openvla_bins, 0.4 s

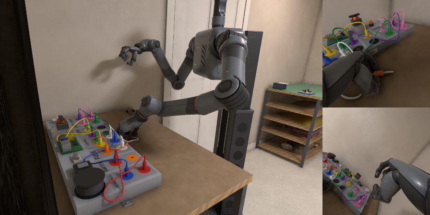R -202 -252 1098, -35 92 -20, -50 -36 -79, 9, tips 17 29 108, 26 64 109, 6 44 75, -13 40 67. L -165 139 964, -8 75 66, 94 -17 30, 9, tips 17 -28 107, 26 -64 109, 6 -44 75, -13 -41 67. Base. Camera 408, 4 -96 -28

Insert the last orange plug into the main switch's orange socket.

128 128 128 128 128 128 24 128 128 128 128 128 128 128 128 128 128 128 128 128 128 128 128 128 128 14 128 125 128 127 131 128 128 128 128 128 128 128 128 128 128
